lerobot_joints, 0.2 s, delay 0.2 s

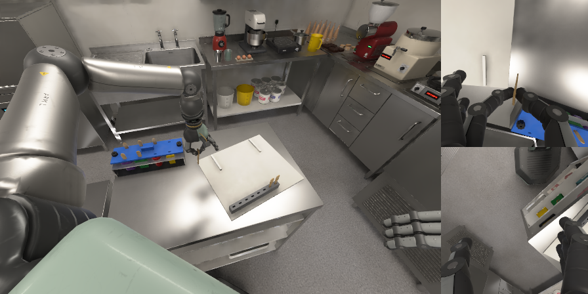R joints -16 129 29 136 -66 30 68, 377 -304 367, 0 0 -100, 0 100 0, 126, tips 0 -75 145, 23 74 147, 0 74 147, -23 74 147. L joints 105 52 -118 100 -72 6 103, 526 329 192, 0 0 -100, -83 56 0, 0, tips 0 9 144, 23 -78 145, 0 -6 146, -23 -78 145. Torso joints 923. Base. Head 25 47. Camera 127 34 749, 61 29 -74, 43 -90 0
{"right_j1.pos": -16.5, "right_j2.pos": 129.0, "right_j3.pos": 29.2, "right_j4.pos": 135.6, "right_j5.pos": -65.9, "right_j6.pos": 30.2, "right_j7.pos": 68.0, "right_grip.pos": 100, "right_thumb_x.pos": 0.0, "right_thumb_y.pos": -75.3, "right_thumb_z.pos": 145.1, "right_index_x.pos": 23.0, "right_index_y.pos": 73.6, "right_index_z.pos": 146.7, "right_middle_x.pos": 0.0, "right_middle_y.pos": 73.6, "right_middle_z.pos": 146.7, "right_ring_x.pos": -23.0, "right_ring_y.pos": 73.6, "right_ring_z.pos": 146.7, "left_j1.pos": 104.9, "left_j2.pos": 51.6, "left_j3.pos": -118.0, "left_j4.pos": 99.9, "left_j5.pos": -72.4, "left_j6.pos": 6.1, "left_j7.pos": 102.7, "left_grip.pos": 0, "left_thumb_x.pos": 0.0, "left_thumb_y.pos": 9.5, "left_thumb_z.pos": 144.4, "left_index_x.pos": 23.0, "left_index_y.pos": -78.0, "left_index_z.pos": 144.8, "left_middle_x.pos": 0.0, "left_middle_y.pos": -6.1, "left_middle_z.pos": 146.4, "left_ring_x.pos": -23.0, "left_ring_y.pos": -78.0, "left_ring_z.pos": 144.6, "t1.pos": 922.6, "forward.pos": 0.0, "left.pos": 0.0, "turn_left.pos": 0.0, "pan.pos": 25.4, "tilt.pos": 47.2}

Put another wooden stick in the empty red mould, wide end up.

{"right_j1.pos": -16.7, "right_j2.pos": 129.1, "right_j3.pos": 29.1, "right_j4.pos": 135.6, "right_j5.pos": -65.8, "right_j6.pos": 30.1, "right_j7.pos": 68.1, "right_grip.pos": 100, "right_thumb_x.pos": 0.0, "right_thumb_y.pos": -75.3, "right_thumb_z.pos": 145.1, "right_index_x.pos": 23.0, "right_index_y.pos": 73.6, "right_index_z.pos": 146.8, "right_middle_x.pos": 0.0, "right_middle_y.pos": 73.6, "right_middle_z.pos": 146.8, "right_ring_x.pos": -23.0, "right_ring_y.pos": 73.6, "right_ring_z.pos": 146.8, "left_j1.pos": 105.6, "left_j2.pos": 64.1, "left_j3.pos": -118.3, "left_j4.pos": 94.5, "left_j5.pos": -74.9, "left_j6.pos": 3.9, "left_j7.pos": 121.0, "left_grip.pos": 0, "left_thumb_x.pos": 0.0, "left_thumb_y.pos": 2.6, "left_thumb_z.pos": 141.5, "left_index_x.pos": 23.0, "left_index_y.pos": -77.6, "left_index_z.pos": 145.0, "left_middle_x.pos": 0.0, "left_middle_y.pos": 6.5, "left_middle_z.pos": 140.6, "left_ring_x.pos": -23.0, "left_ring_y.pos": -77.7, "left_ring_z.pos": 144.7, "t1.pos": 923.1, "forward.pos": 0.1, "left.pos": 0.0, "turn_left.pos": 0.0, "pan.pos": 25.3, "tilt.pos": 47.2}
